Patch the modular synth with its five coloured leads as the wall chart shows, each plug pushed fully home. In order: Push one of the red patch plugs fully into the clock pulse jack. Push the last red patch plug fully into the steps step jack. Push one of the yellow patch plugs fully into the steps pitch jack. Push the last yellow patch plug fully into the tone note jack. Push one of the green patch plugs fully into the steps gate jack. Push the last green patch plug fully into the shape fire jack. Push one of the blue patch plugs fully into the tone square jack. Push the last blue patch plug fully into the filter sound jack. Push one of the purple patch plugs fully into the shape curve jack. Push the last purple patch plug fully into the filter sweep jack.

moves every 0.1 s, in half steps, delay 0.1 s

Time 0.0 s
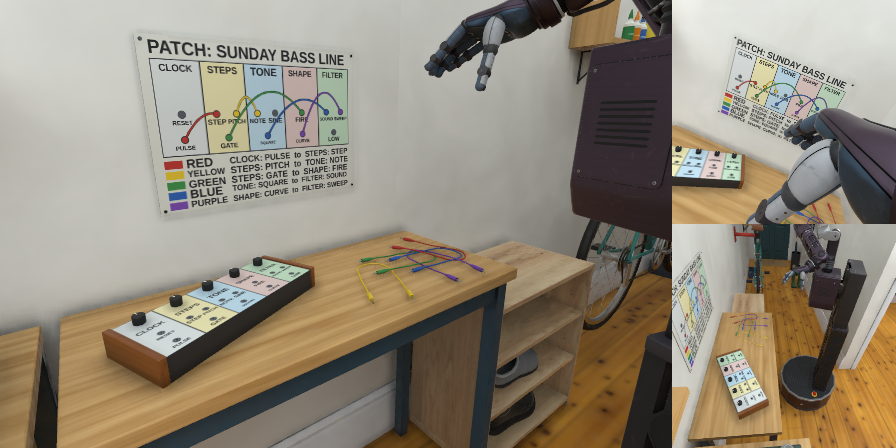C517 R545488396450587505451468581081t513490603i518589604m503589605r489590602l476588586e619436423

hold
B500505500
B501517500
B501532500
B501545500
B502554500
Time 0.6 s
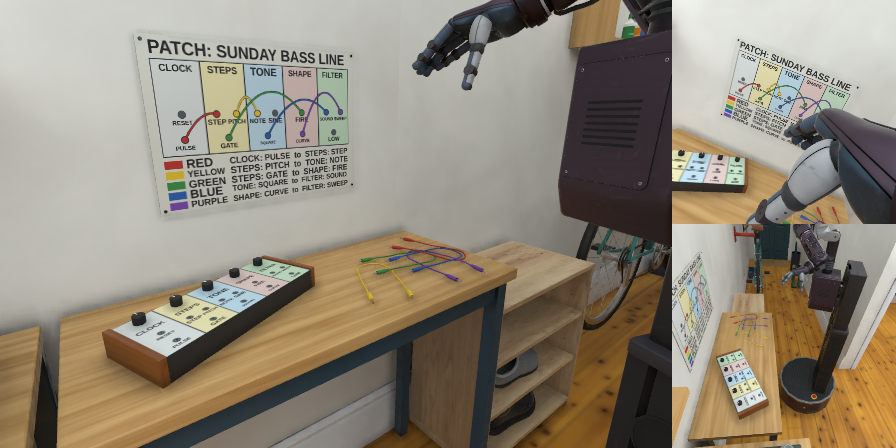C517 R537488394450586504451468581081t513490603i518589604m503589605r489590602l476588586e613436422

B502558500
B502554500
B501546500
B501533501
B500517501
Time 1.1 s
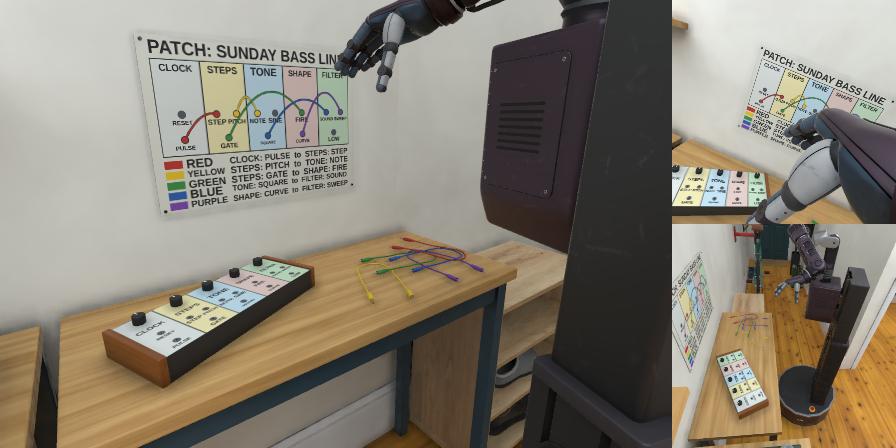C517 R508488387450587505451468581081t513490603i518589604m503589605r489590602l476588586e586436415

hold
R511498503
hold
hold
hold
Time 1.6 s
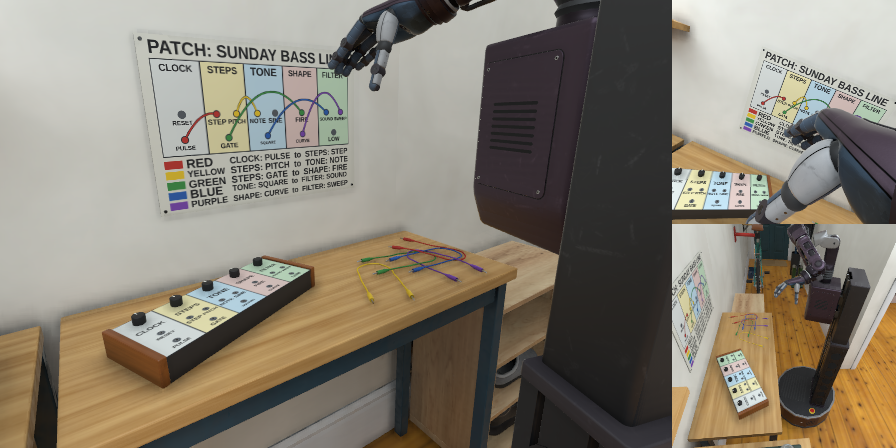C517 R507488386450586504451468581081t513490603i518589604m503589605r489590602l476588586e582436414

hold
hold
hold
Rm500498500
Ri498500500m500483498r500489501l500497502
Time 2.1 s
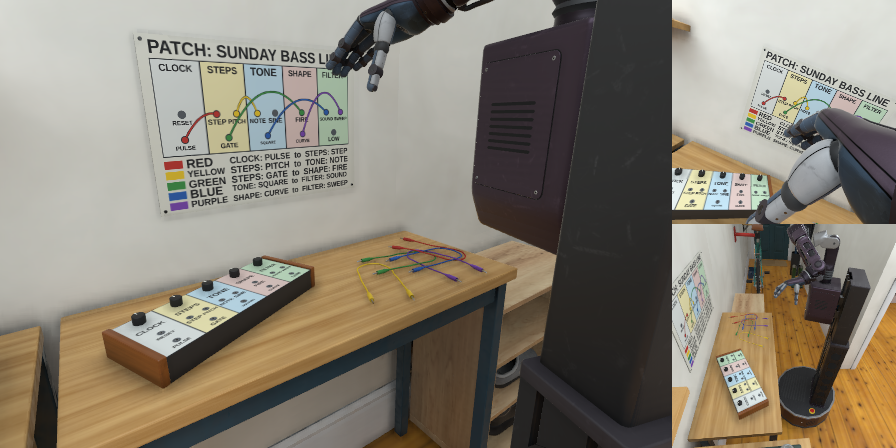C517 R507488386450587504451468581081t513490603i518589604m503589605r489590602l476588586e582436414

Ri496500500m500460486r500467495l501480506
Ri496500500m501453466r501449473l505453495
Ri497500500m502467462r502457459l506449471
Rm502487472r502479460l504468461
Rm501497488r501495481l501491471
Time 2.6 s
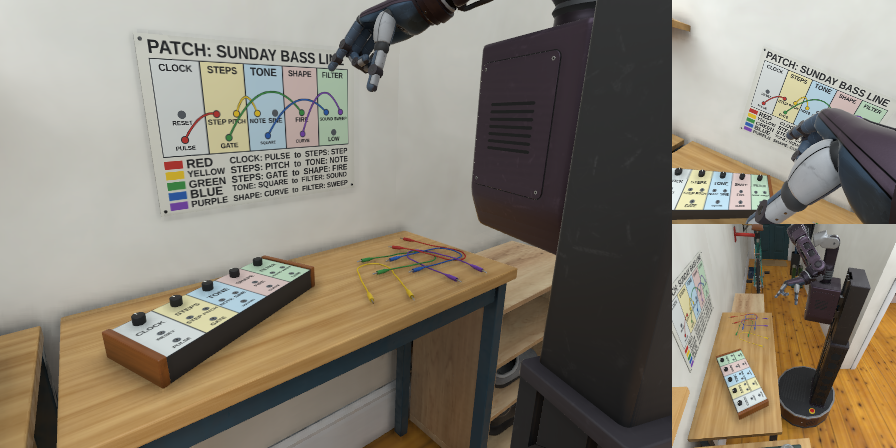C517 R507488386450587504451468581061t513490603i513589604m505537566r491534564l482532564e582436414

Rl500501487
Rr500500498l500501497
R495498506498502501500r500501497l500501498
R487496527493506504500r500500498
R476492566484516511500r500500499
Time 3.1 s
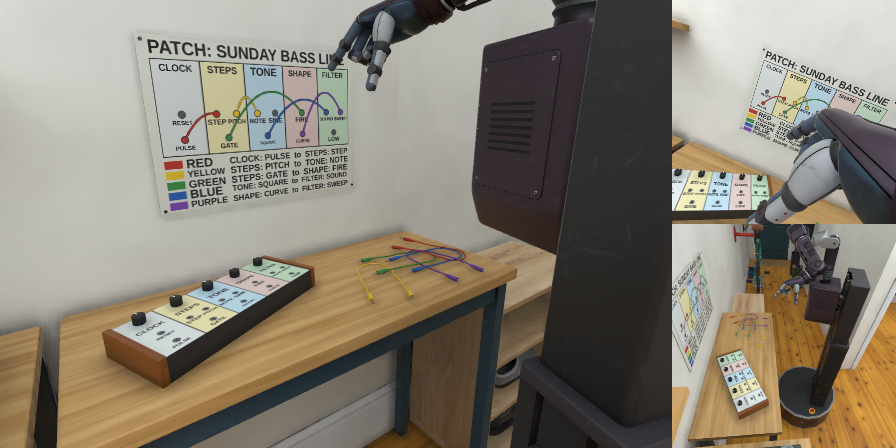C517 R506488388449586504453469582061t513489603i513589604m505536563r492534556l482533551e582437416

R466494617476528518500
R462506668469538522500
R472534715468548524500
R496574754467558522500e547598603
R531624774471564515500e554614597
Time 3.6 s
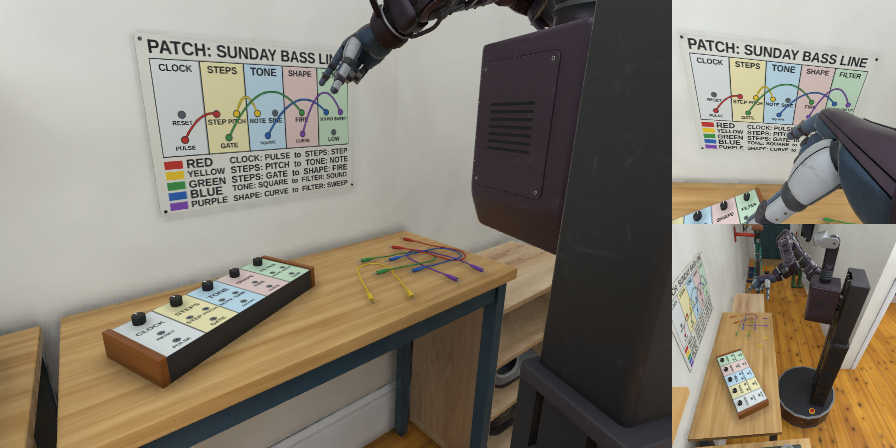C517 R499493433436577503489487599061t513489603i513589604m505536563r492534556l482533550e590454438

R573674775475566505500e562630588
R616718749480564496500e565640572
R650740704485558486500e565634552
R668738650490548480500e566624533
R667714599493538477500e560608518
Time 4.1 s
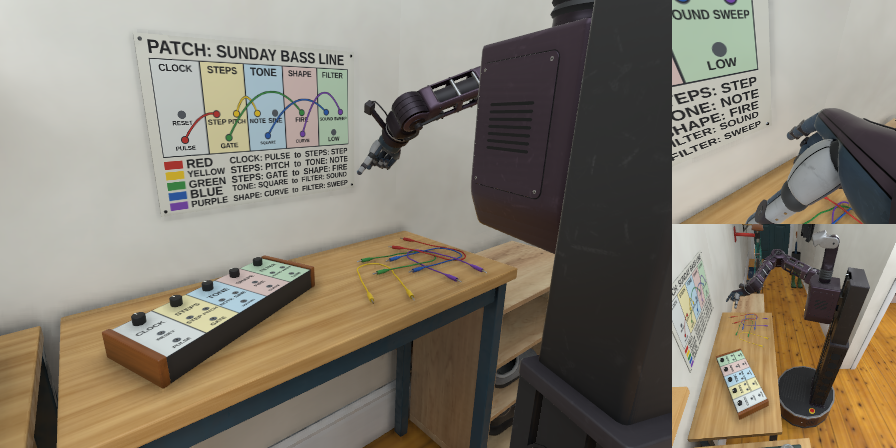C517 R525540488444580519536503593061t513489603i513589604m505536563r492534556l482533550e603480452

R646674557495528476500e546586507
R609622528497520482500e534560502
R559564510499510490500e517534501
R521522500e506510500
R503504497499502498500
